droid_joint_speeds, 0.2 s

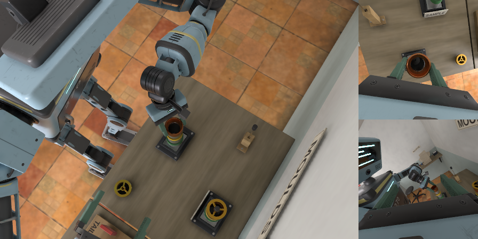R joints 43 56 9 110 -41 78 -19, 392 -283 441, 8 99 -7, 89 -10 -44, 110. L joints 91 24 -84 126 -122 88 63, 380 10 166, 29 -22 -93, -58 -82 1, 56. Torso joints 472. Camera 539 -296 1268, -13 29 -95, 92 39 -1

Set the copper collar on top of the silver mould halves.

[0.00, 0.00, 0.00, 0.00, 0.00, 0.00, 0.00, 0.00, -0.08, 0.01, -0.06, -0.03, -0.11, -0.05, -0.01, 0.58, 0.000]
